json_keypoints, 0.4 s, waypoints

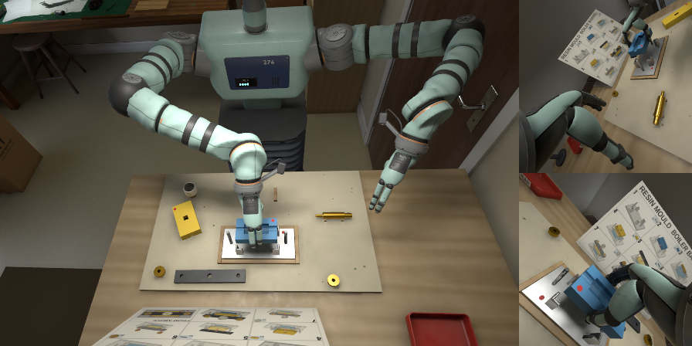R 571 2 982, 0 -1 -100, 100 1 0, 49, tips 13 8 105, 20 70 105, 6 70 105. L 505 299 1045, 0 0 -100, -86 50 0, 81, tips 13 10 103, 20 -89 104, 5 -90 105. Base. Camera 907 63 1683, -59 -7 -81, -2 100 -7
{"right": {"points": [571.0, 3.2, 1101.6, 535.9, 1.7, 981.7, 605.4, 2.3, 981.5], "thumb": [13.2, 8.4, 104.9], "index": [19.6, 70.5, 105.3], "middle": [5.9, 70.3, 104.8]}, "left": {"points": [504.9, 299.4, 1165.5, 461.7, 324.6, 1045.4, 548.7, 274.1, 1045.6], "thumb": [12.7, 10.4, 103.3], "index": [19.9, -88.9, 104.3], "middle": [5.4, -89.5, 105.2]}, "base": [0.0, 0.0, 0.000]}

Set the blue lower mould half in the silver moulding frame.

{"right": {"points": [570.6, 3.8, 1081.4, 543.0, 2.2, 961.4, 597.9, 2.8, 961.3], "thumb": [16.2, 49.0, 92.1], "index": [18.0, 49.9, 101.6], "middle": [5.0, 48.6, 98.7]}, "left": {"points": [504.5, 299.8, 1165.6, 461.3, 325.0, 1045.5, 548.3, 274.5, 1045.8], "thumb": [12.7, 10.3, 103.3], "index": [20.0, -89.0, 104.3]}, "base": [0.0, 0.1, 0.000]}
